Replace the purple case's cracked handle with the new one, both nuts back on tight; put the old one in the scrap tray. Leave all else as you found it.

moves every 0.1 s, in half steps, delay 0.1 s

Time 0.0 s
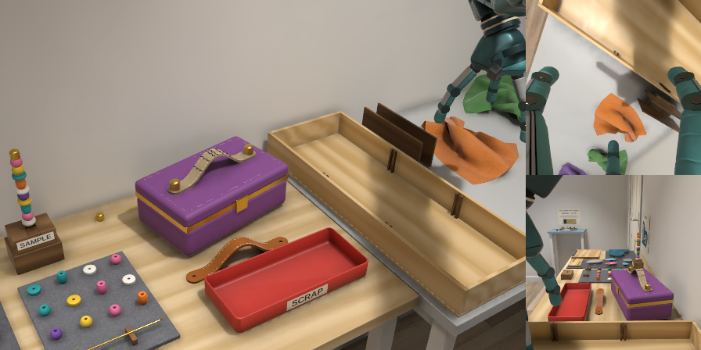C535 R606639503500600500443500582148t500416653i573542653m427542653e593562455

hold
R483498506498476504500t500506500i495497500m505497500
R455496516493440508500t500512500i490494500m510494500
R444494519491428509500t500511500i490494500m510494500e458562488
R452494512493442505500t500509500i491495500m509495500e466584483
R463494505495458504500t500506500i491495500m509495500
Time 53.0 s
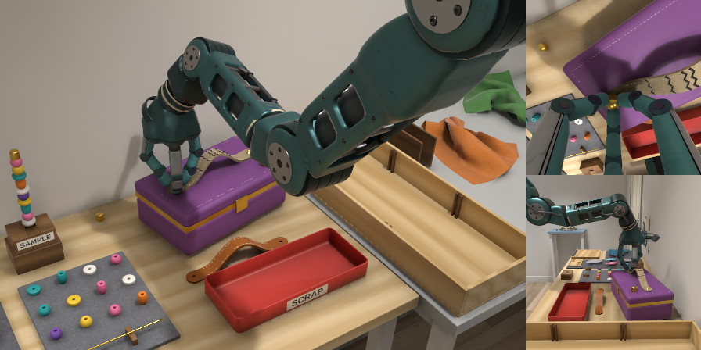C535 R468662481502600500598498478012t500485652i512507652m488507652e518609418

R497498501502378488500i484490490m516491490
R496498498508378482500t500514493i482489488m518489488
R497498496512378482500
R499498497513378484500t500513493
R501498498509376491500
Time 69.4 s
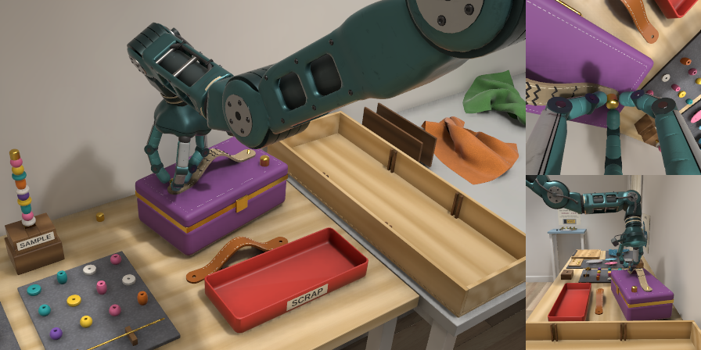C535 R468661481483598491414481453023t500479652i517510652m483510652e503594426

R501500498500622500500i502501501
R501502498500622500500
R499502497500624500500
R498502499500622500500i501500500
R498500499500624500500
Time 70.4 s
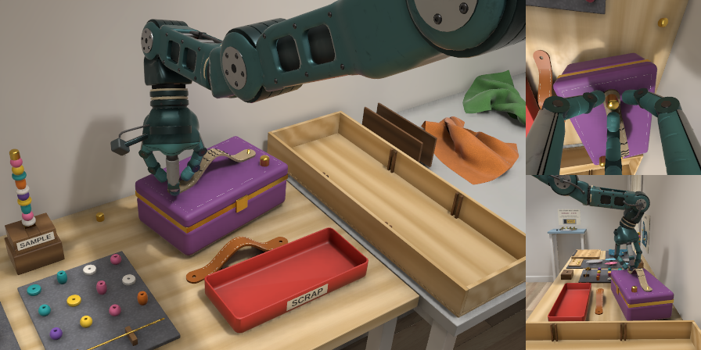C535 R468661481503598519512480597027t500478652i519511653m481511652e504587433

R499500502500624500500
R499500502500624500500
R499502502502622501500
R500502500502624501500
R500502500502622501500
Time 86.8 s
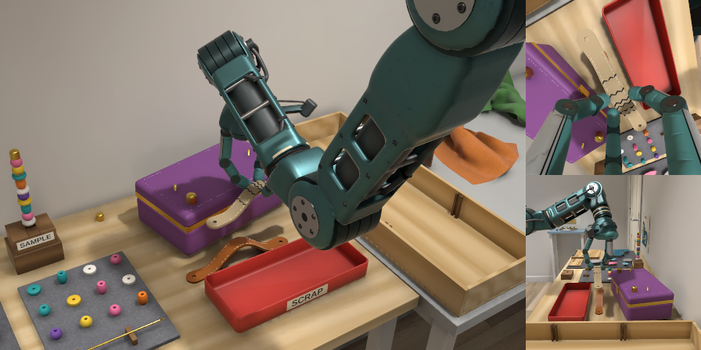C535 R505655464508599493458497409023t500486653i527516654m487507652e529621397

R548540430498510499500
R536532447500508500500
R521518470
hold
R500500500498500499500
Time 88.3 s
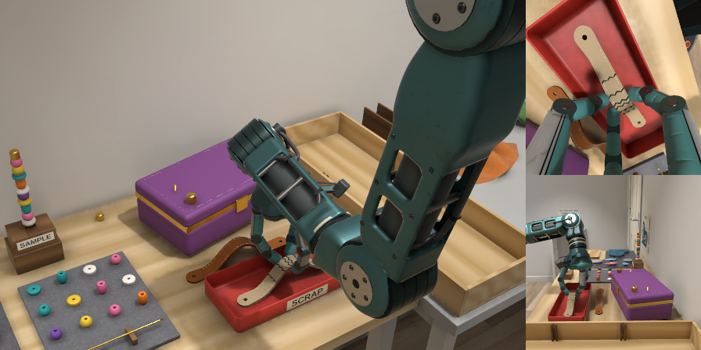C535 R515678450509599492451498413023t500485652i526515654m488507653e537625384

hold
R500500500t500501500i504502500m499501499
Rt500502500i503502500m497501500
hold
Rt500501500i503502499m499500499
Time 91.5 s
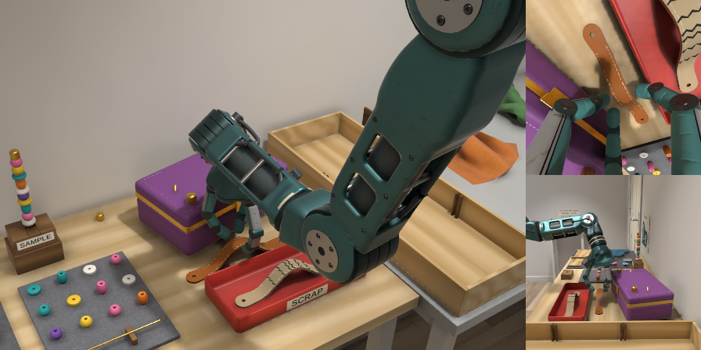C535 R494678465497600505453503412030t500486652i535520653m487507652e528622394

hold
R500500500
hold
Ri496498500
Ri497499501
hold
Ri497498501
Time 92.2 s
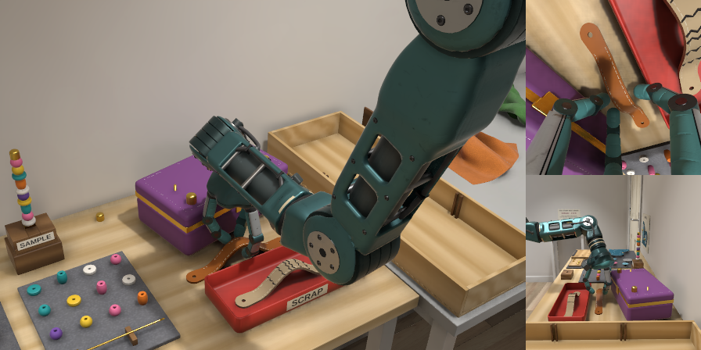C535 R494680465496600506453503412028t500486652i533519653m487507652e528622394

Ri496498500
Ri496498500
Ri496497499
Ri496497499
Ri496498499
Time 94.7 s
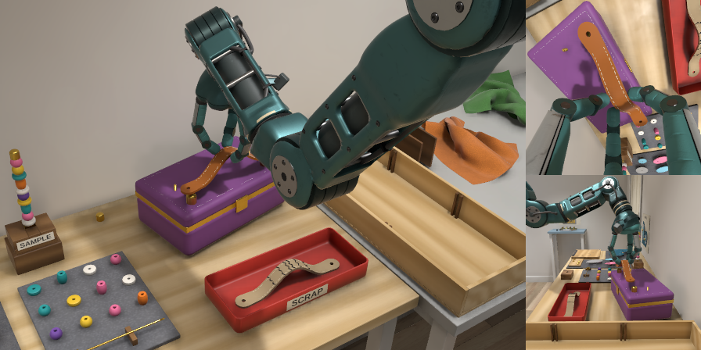C535 R489648489496600504469503405023t500485652i527515654m488507653e518610415

hold
hold
hold
R484502516499498502500
R468506533496498503500
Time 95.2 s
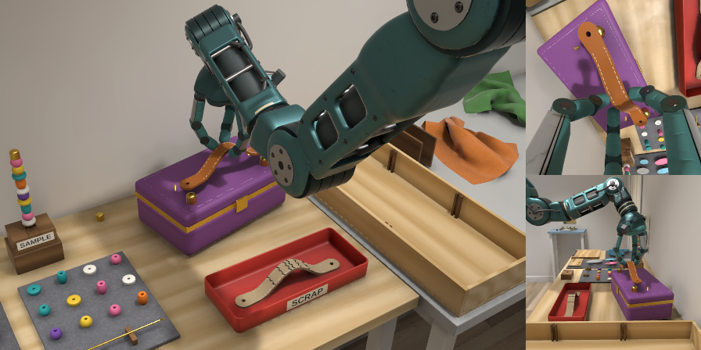C535 R488649492495600505471503404023t500485652i527515654m488507653e518609417

R468512533496498503500
R477518521498498504500
R490514510
hold
hold
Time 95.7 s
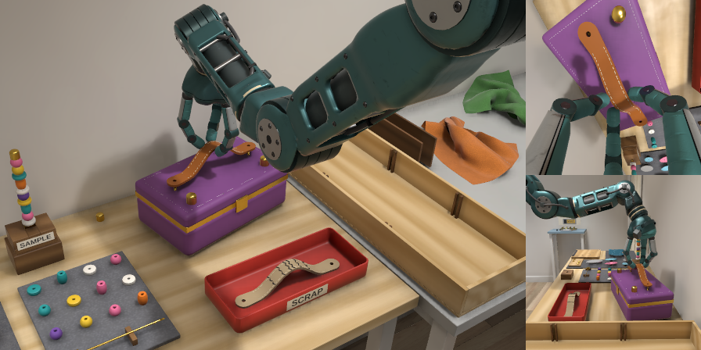C535 R482652498493600502472500404023t500485652i527515654m488507653e514603423

hold
R498502499t500501501i494497499m500500499
R498506499i494497498
R498510499t500502501
R500512500i494497498m501500500
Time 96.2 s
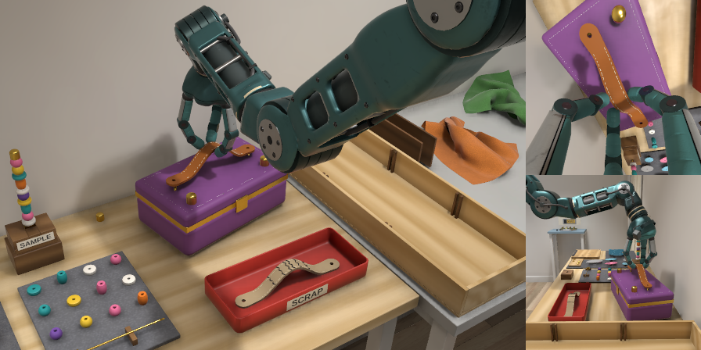C535 R482653498493600502472500404023t500485653i526515654m487507652e515604423

R500516500t500504498i494497498
R501518498t500503497
R501514498
Rt500499499i497498499
Rt500498501i500500501
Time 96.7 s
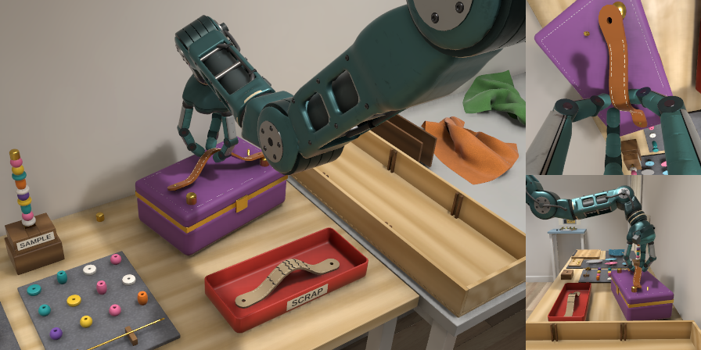C535 R482656497493600502472500404017t500488652i521512652m488507652e515604422

Ri501501501m501499501
Ri503502500
Rm502499500
Rm502499499
Ri503502499m501500499
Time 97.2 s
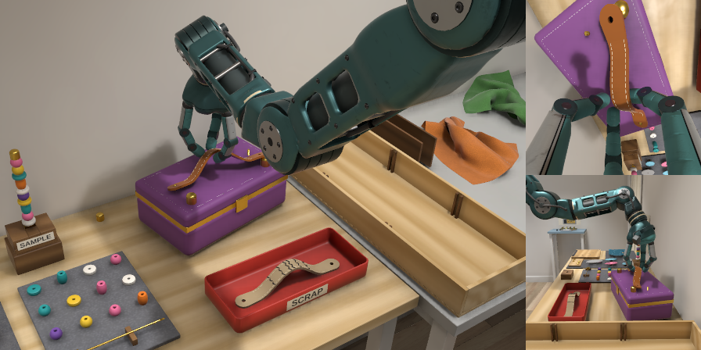C535 R482656497493600502472500404020t500486653i523513652m488507653e515604423

Rm500500499
Ri503502500m499501500
Ri505503501
Ri505503501
Ri505503500
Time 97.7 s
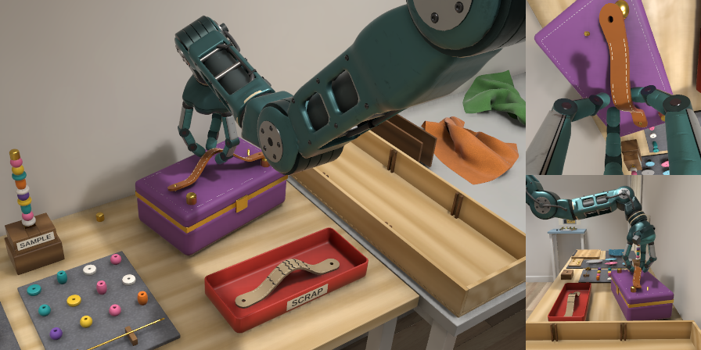C535 R482656497493600502472500404023t500486653i527516652m489507652e515604423

Ri504502500
Ri504503500
hold
hold
R501500498499502497500
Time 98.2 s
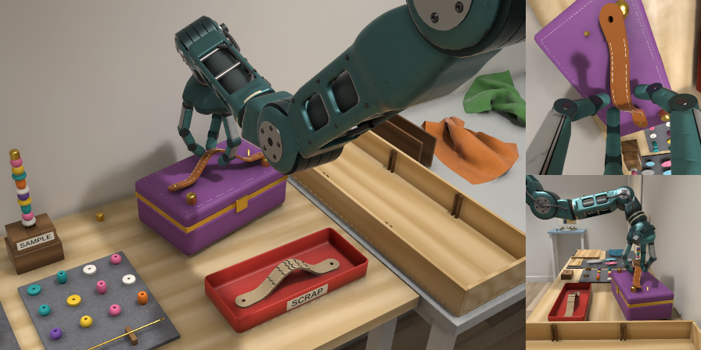C535 R482656497493600502472500404028t500486653i534520652m488507652e515604423

R501498498498504495500
R501496498499508490500
R502494496496512486500
R501494494494514485500
R503496495495514484500
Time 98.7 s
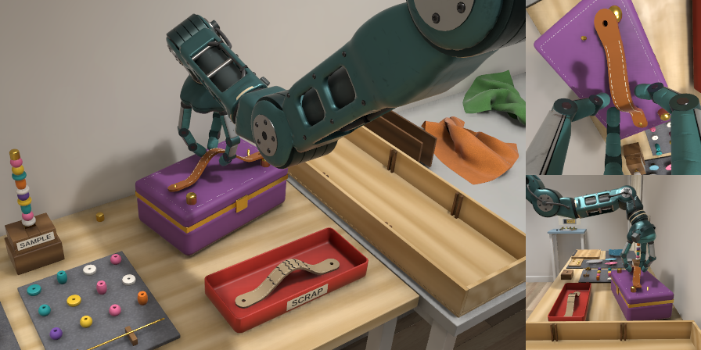C535 R483655497501600500466501406029t500486653i535520652m488507652e511600425

R503496495495514484500
R503496495496514486500
R503498495496512491500
R502498496497510494500
R501498498497506494500
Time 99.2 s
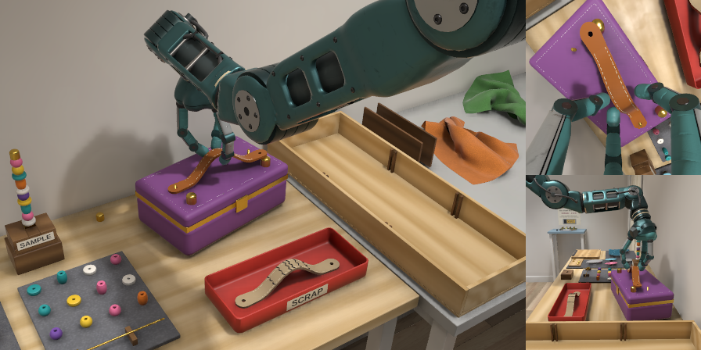C535 R484655495511599496456502410029t500486653i535520652m488507652e507595427

hold
hold
hold
Ri498499501
hold
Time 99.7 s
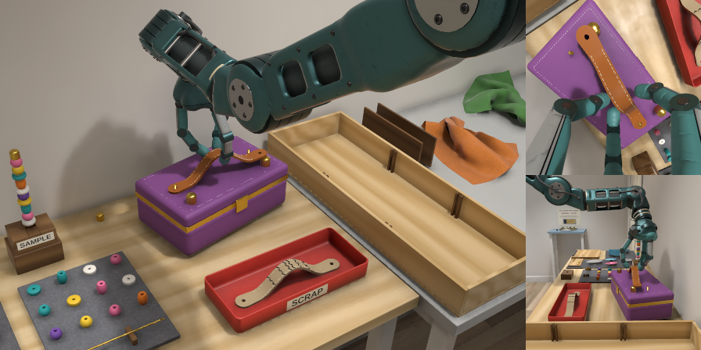C535 R484654495514599494454502411028t500486653i534520653m488507652e505593429

R500500500500502500500i498499501
Ri497498500
R500500500500500500500i496498500
Ri496498500
Ri496498500
Ri496498500
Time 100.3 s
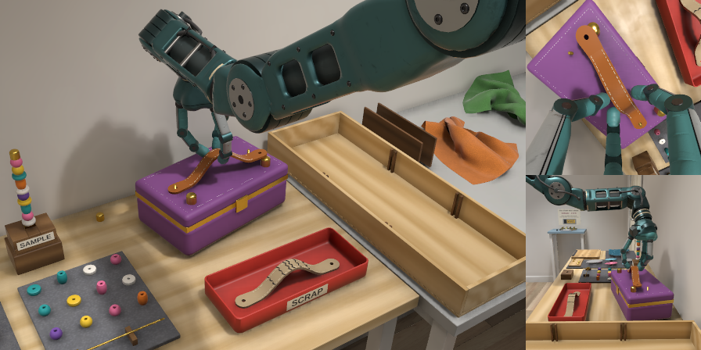C535 R484655495514599494453502412025t500486653i529517653m488507652e505593429

Ri496498500
Ri496498500
Ri495497499
Ri494497499m499500500
Rt500501500i496498499
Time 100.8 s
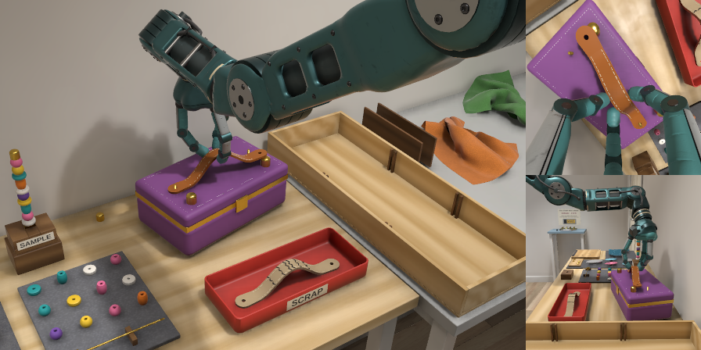C535 R484654495514599494453502412023t500486653i527516654m488507653e505593429

R498498499i496498499
R497496501502498501500
R496496503502494501500m501499499
R496498503504490502500t500501499m502499499
R494498503504488502500
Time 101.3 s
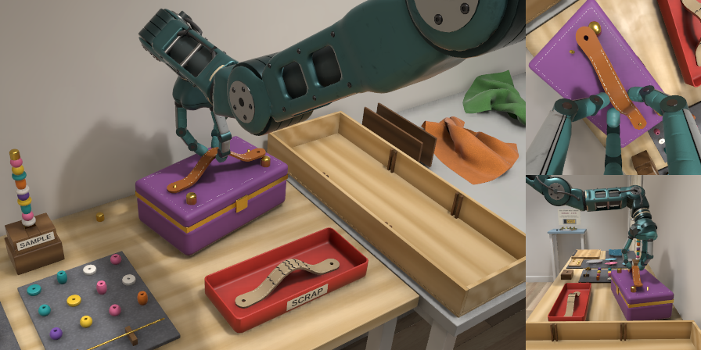C535 R483654495514599495455502411023t500486653i526515654m487507652e505593428

R494500503503486504500
R493500505503484504500
R494500506503484504500
R494500506502488505500
R498502504502492505500
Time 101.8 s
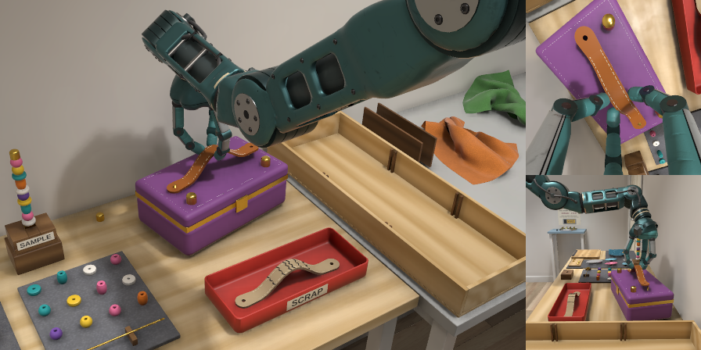C535 R481654497511599500468503405023t500486652i526515654m488507652e507597426

R499502502501494503500
R499500502
hold
hold
hold
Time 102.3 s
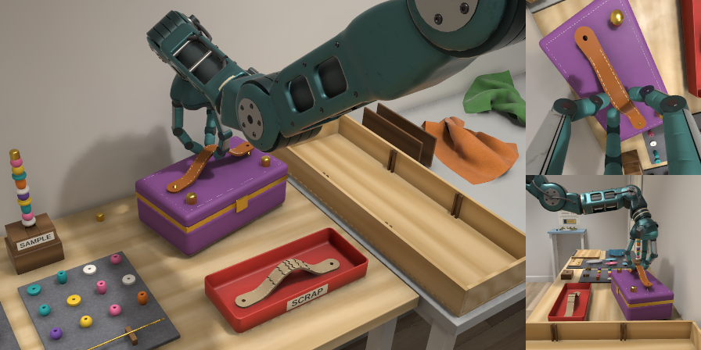C535 R481654497509600500471503404023t500486652i526515654m488507652e508598426

hold
R503500499498502499500
R502502501496502500500
hold
R501502503497500501500
R502504501497500501500
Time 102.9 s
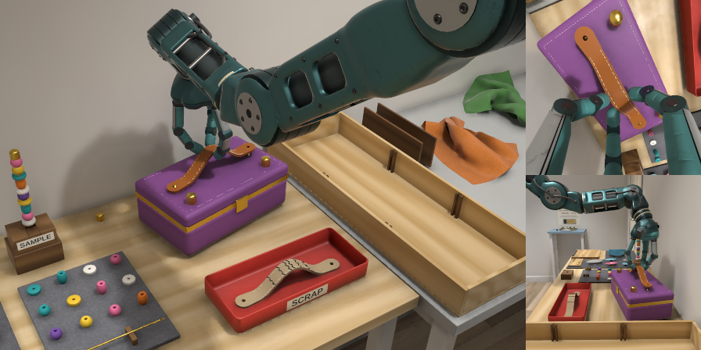C535 R481655498509600498470501405023t500486652i526515654m488507652e508596427

R502506501496500503500
R502506501495500504500
R502506501497500505500
R502506501497500505500
R502506501
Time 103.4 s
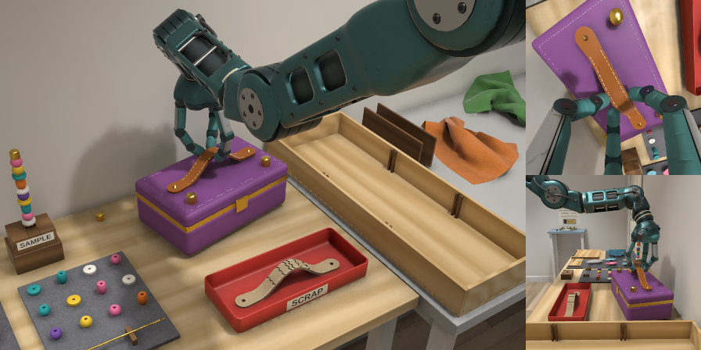C535 R482656498506600495470497405023t500486652i526515654m488507652e509596428

hold
hold
hold
Rt500498500i502501500m498501500
hold
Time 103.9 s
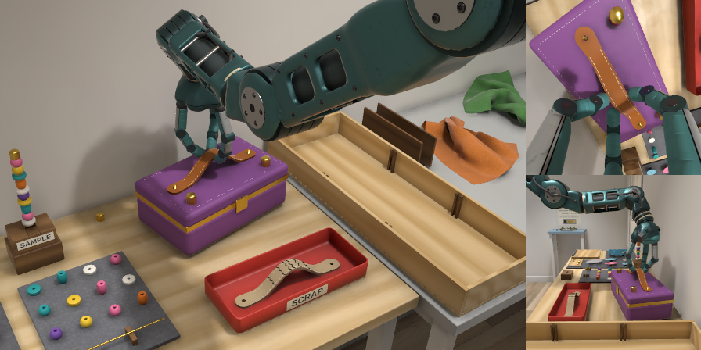C535 R482656498505600495470496405024t500485652i527516654m488507652e509596428

hold
Rt500498500i502501500m498501500
Rt500498500
Rm498501500
Rt500497500i502501500m498501500
Rt500497500i502501499m498501500
Rt500497500m498501500
Ri502501499m497501500
hold
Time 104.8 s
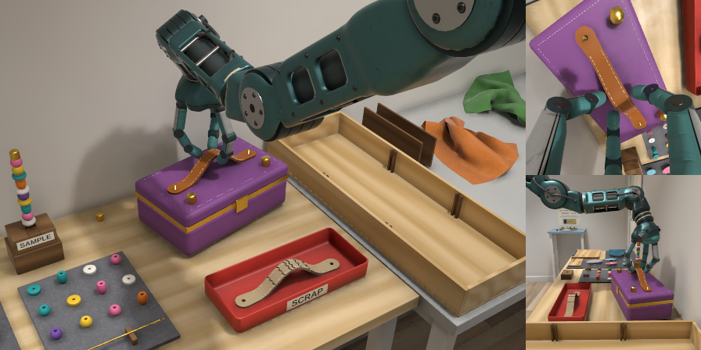C535 R482656498505600495470496405036t500479652i532518653m482510652e509596428

Ri502501499
Ri503502500
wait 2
R499498502
R499492502
R499484502
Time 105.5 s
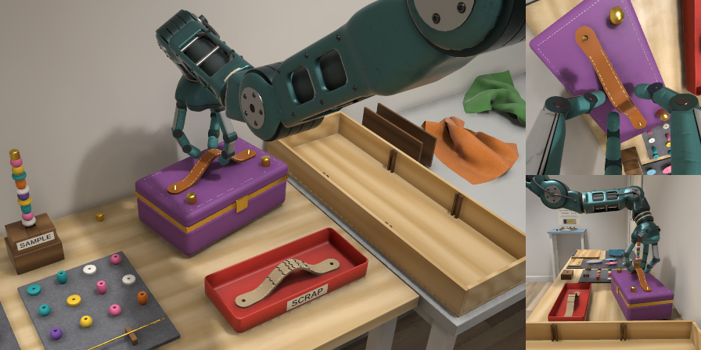C535 R482656498505600495470496405039t500479652i535520653m481511652e509595429

R500476500
R500470500
R501468498
R500478500
hold
